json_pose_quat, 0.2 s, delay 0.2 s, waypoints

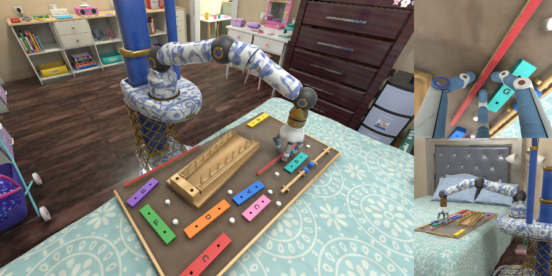R 666 190 32, 0 0 -100, 100 -2 0, 34, tips 0 -25 146, 22 13 147, -22 13 147. Base. Camera 900 -440 597, -58 51 -64, 65 76 1
{"arm": {"position": [0.666, 0.190, 0.032], "rotation": [0.001, -0.712, -0.702, -0.002], "gripper": 0.034, "thumb": [0.000, -0.025, 0.146], "index": [0.022, 0.013, 0.147], "middle": [-0.022, 0.013, 0.147]}, "base": [0.000, 0.000, 0.000]}

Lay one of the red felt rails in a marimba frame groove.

{"arm": {"position": [0.666, 0.191, 0.031], "rotation": [0.000, -0.712, -0.702, -0.003], "gripper": 0.020, "thumb": [0.000, -0.017, 0.148], "index": [0.015, 0.009, 0.147], "middle": [-0.015, 0.009, 0.147]}}
